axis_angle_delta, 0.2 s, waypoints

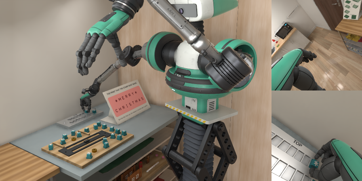R 190 -837 36, 0 0 -100, 36 -93 0, 15, tips 15 26 124, 15 68 126, 7 43 74, -10 40 66, -21 39 60. L 562 248 575, 0 0 -100, -100 0 0, 96, tips 15 12 123, 21 -106 124, 4 -106 125, -13 -107 122, -28 -104 102. Base. Camera 875 902 728, -51 -81 -29, -84 54 -3

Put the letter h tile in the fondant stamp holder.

right position: 0.1 0.1 2.5; rotation: -0.01 0.01 -1.00 0.7; gripper: 1.5; thumb: 0.0 0.0 0.0; index: 0.0 -0.1 -0.1; middle: 0.0 0.0 0.0; ring: 0.0 0.0 0.0; little: 0.0 0.0 0.0
left position: 0.0 0.0 0.0
base: 0.0 0.0 0.0
